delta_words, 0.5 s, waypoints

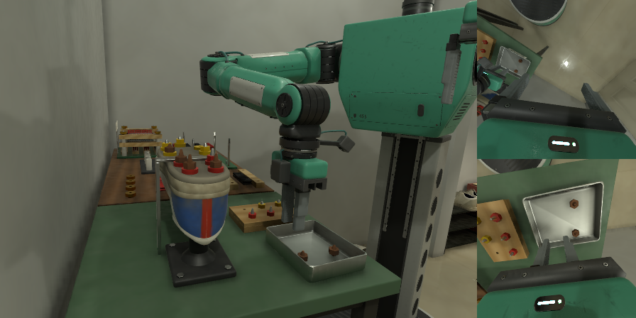R 109 222 512, -1 100 -1, 39 0 -92, 28. L 348 -9 399, 0 100 1, 69 0 -72, 110. Camera 286, 1 21 98, 100 -4 0

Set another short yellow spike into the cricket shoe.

R left 44 up 4 away 159 cw 2 L left 1 away 1 tipaway 0
